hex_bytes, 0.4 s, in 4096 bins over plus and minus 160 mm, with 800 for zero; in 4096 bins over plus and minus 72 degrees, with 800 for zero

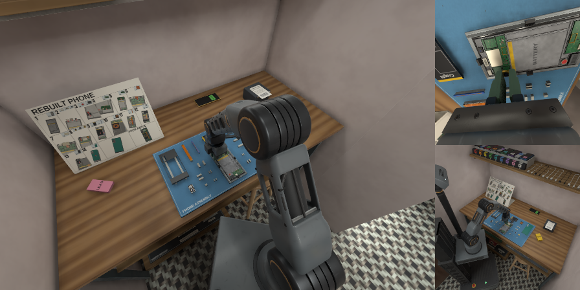R -6 646 434, 0 100 0, 52 0 -86, 10. Base. Head 10 53. Camera 696, 0 80 61, 100 0 0

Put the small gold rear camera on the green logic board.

7EC7FE81F80B80980EEC8800800800800800
